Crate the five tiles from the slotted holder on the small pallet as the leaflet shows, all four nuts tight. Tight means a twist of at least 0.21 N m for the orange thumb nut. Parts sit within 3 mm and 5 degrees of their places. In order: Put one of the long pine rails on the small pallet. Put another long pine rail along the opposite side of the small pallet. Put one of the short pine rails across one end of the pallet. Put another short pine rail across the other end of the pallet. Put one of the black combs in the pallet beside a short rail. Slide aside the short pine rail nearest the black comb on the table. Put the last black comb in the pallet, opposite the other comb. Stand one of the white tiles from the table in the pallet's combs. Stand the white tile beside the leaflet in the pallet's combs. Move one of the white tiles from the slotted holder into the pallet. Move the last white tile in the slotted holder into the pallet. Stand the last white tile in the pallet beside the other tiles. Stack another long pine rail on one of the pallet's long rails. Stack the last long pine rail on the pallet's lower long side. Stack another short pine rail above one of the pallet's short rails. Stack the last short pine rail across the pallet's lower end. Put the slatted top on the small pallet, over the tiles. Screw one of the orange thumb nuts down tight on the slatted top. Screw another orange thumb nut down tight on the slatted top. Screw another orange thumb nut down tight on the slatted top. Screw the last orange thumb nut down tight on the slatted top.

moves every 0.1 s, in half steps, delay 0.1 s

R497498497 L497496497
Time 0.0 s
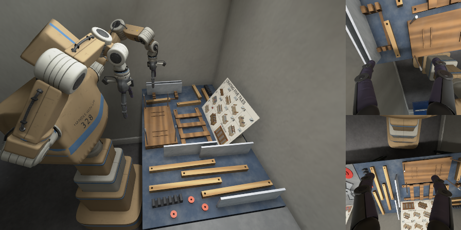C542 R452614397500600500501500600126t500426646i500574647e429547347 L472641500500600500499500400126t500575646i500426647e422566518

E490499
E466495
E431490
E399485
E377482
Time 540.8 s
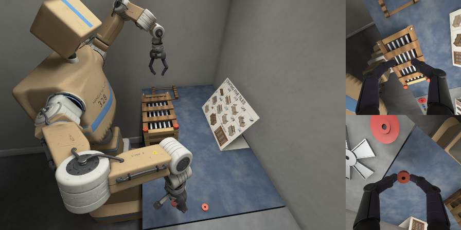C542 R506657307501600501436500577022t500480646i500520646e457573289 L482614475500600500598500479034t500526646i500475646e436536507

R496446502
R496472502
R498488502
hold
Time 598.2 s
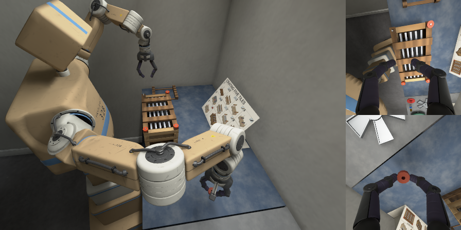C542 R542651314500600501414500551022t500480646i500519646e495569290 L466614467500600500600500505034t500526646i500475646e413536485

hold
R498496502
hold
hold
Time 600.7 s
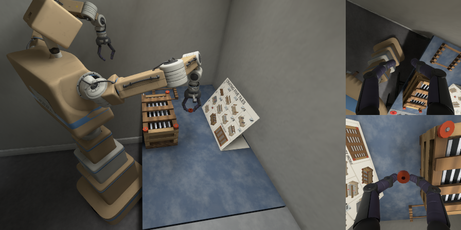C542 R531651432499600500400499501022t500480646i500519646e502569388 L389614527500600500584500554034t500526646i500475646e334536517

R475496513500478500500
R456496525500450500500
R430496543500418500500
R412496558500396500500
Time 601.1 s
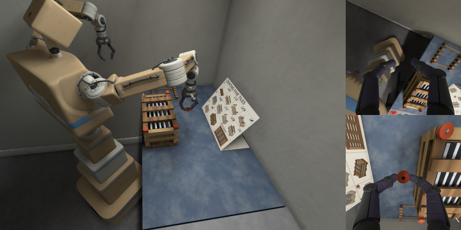C542 R524650437500600500405500470022t500480646i500519646e502567389 L390614527500600500584500554034t500526646i500475646e334536517

R402496563500386500500
R399496563500384500500e483478552
R402496563502384501500e480476557
R402498563502384501500e476478561
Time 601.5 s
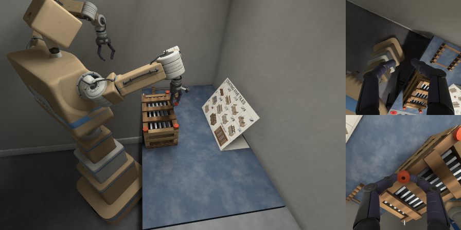C542 R504650450500600500457500410022t500480646i500519646e499563399 L389614527500600500584500554034t500526646i500475646e334536517

R403498561502384501500
R403496561502386501500
R402496563500384503500
R403496561500386500500
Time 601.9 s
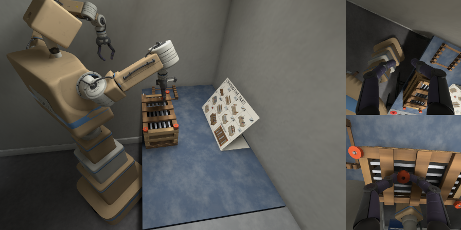C542 R485650463500600500536500407022t500480646i500519646e492559413 L389614527500600500584500554034t500526646i500475646e335536517

R402498563500382500500
R403496561502382501500e435484574
R403496561502384501500e429484571
R406496558502386501500e425488567
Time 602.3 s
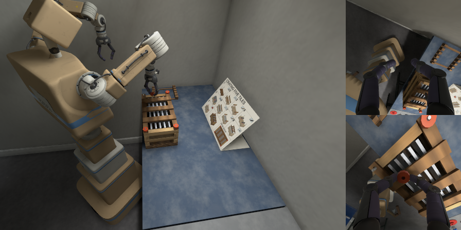C542 R465650476500600500594499465022t500480646i500519646e479556428 L389614527500600500584500554034t500526646i500475646e334536517

R422498549502408501500
R444498533502432501500
R470498516502462501500
R489498504
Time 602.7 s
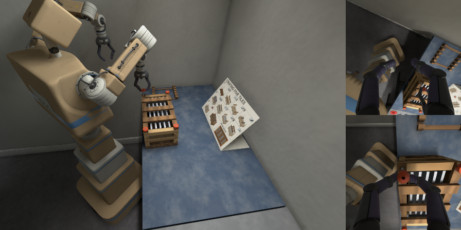C542 R453650484500600500599500515022t500480646i500519646e469555436 L389614528500600500584500554034t500526646i500475646e334536517

hold
hold
hold
hold
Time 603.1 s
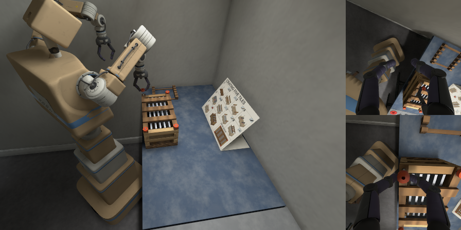C542 R453650484500600500599500516022t500480646i500519646e469555436 L389614527500600500584500554034t500526646i500475646e334536517

hold
hold
R503498497
hold
R500498497
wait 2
R500504497501478498500
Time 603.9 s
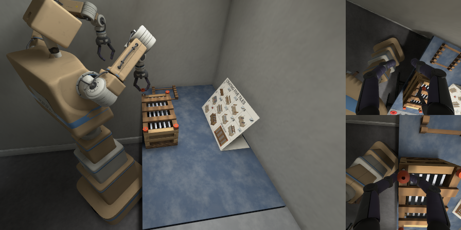C542 R453650484500600500599500516022t500480646i500519646e469555436 L389614527500600500584500554034t500526646i500475646e334536517

R498510499500456497500
R498514499501446496500
R500512497501450496500
R500506497501468498500
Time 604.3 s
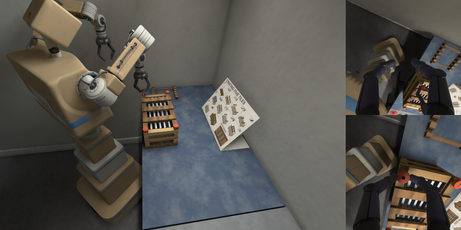C542 R453653484502600501590498543022t500480646i500519646e467555437 L389614527500600500584500554034t500526646i500475646e334536517

hold
R500498497
hold
hold
